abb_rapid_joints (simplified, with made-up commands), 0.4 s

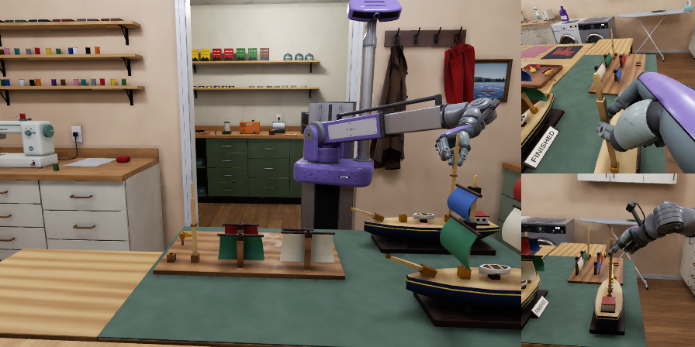R joints -54 100 196 -57 -94 138, 619 461 243, 69 14 -71, 23 -97 3, 0, tips 16 44 121, 16 63 122, 7 33 71, -8 29 64, -17 31 56. Torso joints 615. Base. Camera 1688 287 406, -92 -33 -20, -34 94 0
MoveAbsJ [-53.7,99.9,196.3,-57.1,-94.0,138.0], v10, fine, tool0;
g_MoveTo 0.0;
Set_thumb [15.8,44.2,121.4];
Set_index [15.8,63.4,122.1];
Set_middle [6.6,33.4,71.1];
Set_ring [-7.8,29.0,64.1];
Set_little [-16.8,31.2,56.2];
Set_torso [615.4];
Set_base [0.0,0.0,0.0];

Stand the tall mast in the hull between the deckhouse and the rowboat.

MoveAbsJ [-53.7,99.1,194.8,-57.0,-93.5,138.8], v30, fine, tool0;
g_MoveTo 0.2;
Set_thumb [16.9,54.6,117.2];
Set_index [17.3,52.6,119.4];
Set_middle [6.5,33.6,70.5];
Set_ring [-8.0,29.2,63.1];
Set_little [-16.6,30.6,57.2];
